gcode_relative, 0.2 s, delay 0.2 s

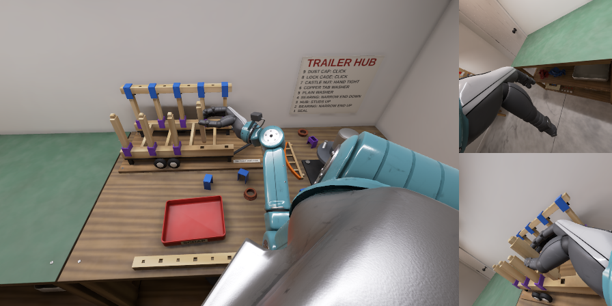R 471 -450 208, 78 62 -2, 62 -78 0, 20, tips 15 27 124, 21 61 125, 4 62 125. L 472 377 241, 0 0 -100, -100 0 0, 96, tips 15 12 123, 21 -106 124, 4 -106 125. Base. Head -54 44. Camera 98 -67 563, 42 -59 -69, -81 -58 0

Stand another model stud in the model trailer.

T1 G91 G1 X0.5 Y0.2 Z-4.1 A0.0 B0.0 C0.0 S4.7
